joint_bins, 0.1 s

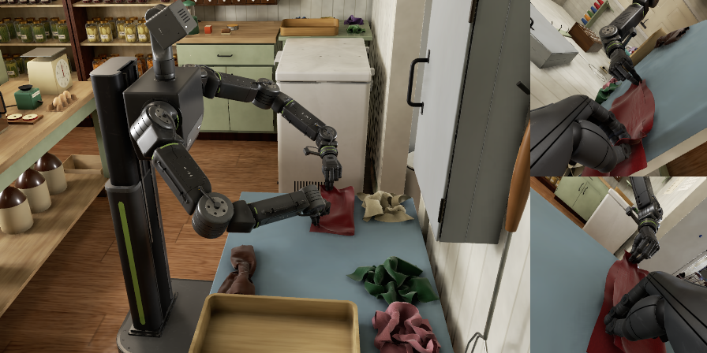R joints 47 40 -62 86 96 -51 -56, 519 -95 780, 4 19 -98, 18 96 20, 0, tips 12 34 105, 19 38 104, 7 43 106, -8 36 47, -18 35 42. L joints 66 41 -95 68 -24 44 80, 557 121 783, 8 -42 -90, -16 89 -43, 0, tips 13 -34 103, 19 -45 105, 5 -46 103, -9 -36 47, -18 -35 43. Torso joints 676. Base. Camera 561 -1469 1675, -13 87 -47, 99 13 -3

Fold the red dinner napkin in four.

128 128 128 128 127 128 129 0 128 128 128 128 128 128 128 128 128 128 128 128 128 128 128 128 128 128 128 128 128 128 0 128 128 128 128 128 128 128 128 128 128 128 128 128 128 128 128 128 128 128
